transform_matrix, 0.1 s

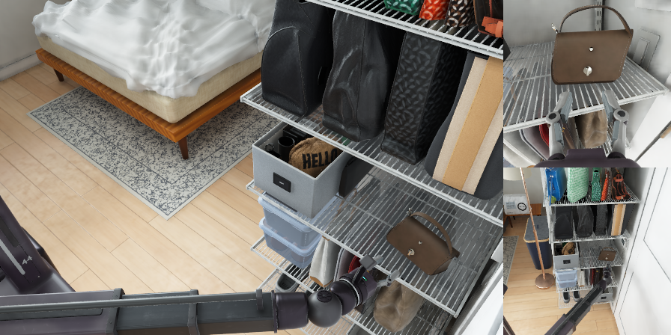R 640 699 56, 24 96 -15, 97 -24 1, 38. Camera 779 116 902, -49 53 -70, 76 65 -4
matrix: 0.024 0.972 0.235 0.640 0.144 -0.236 0.961 0.699 0.989 0.010 -0.145 0.056; gripper: 0.038

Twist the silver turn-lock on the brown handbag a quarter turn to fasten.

matrix: 0.027 0.972 0.235 0.649 0.171 -0.236 0.957 0.732 0.985 0.014 -0.172 0.051; gripper: 0.019
